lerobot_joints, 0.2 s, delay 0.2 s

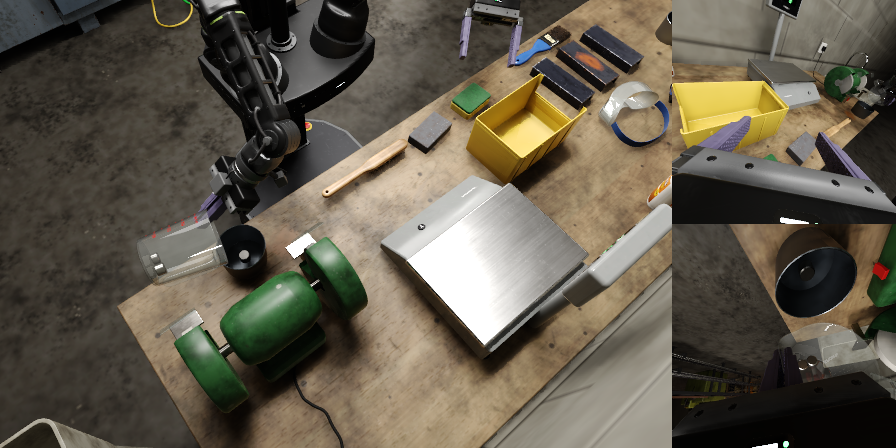R joints -38 16 -53 109 -59 71 113, 414 -499 141, -17 -71 -68, 98 -17 -6, 5. L joints 23 -5 -16 123 57 62 65, 474 279 177, 62 -66 -43, -69 -72 12, 110. Torso joints 537. Camera 958 -570 1044, -36 28 -89, 61 79 0
{"right_j1.pos": -38.2, "right_j2.pos": 16.0, "right_j3.pos": -53.4, "right_j4.pos": 108.6, "right_j5.pos": -58.7, "right_j6.pos": 70.7, "right_j7.pos": 112.6, "right_grip.pos": 4, "left_j1.pos": 22.5, "left_j2.pos": -5.2, "left_j3.pos": -15.5, "left_j4.pos": 122.9, "left_j5.pos": 57.2, "left_j6.pos": 61.6, "left_j7.pos": 65.5, "left_grip.pos": 100, "t1.pos": 537.0}

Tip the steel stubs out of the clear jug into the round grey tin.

{"right_j1.pos": -39.1, "right_j2.pos": 26.0, "right_j3.pos": -53.5, "right_j4.pos": 112.5, "right_j5.pos": -63.9, "right_j6.pos": 71.1, "right_j7.pos": 123.1, "right_grip.pos": 0, "left_j1.pos": 22.5, "left_j2.pos": -5.2, "left_j3.pos": -15.6, "left_j4.pos": 123.0, "left_j5.pos": 57.2, "left_j6.pos": 61.7, "left_j7.pos": 65.4, "left_grip.pos": 100, "t1.pos": 537.1}
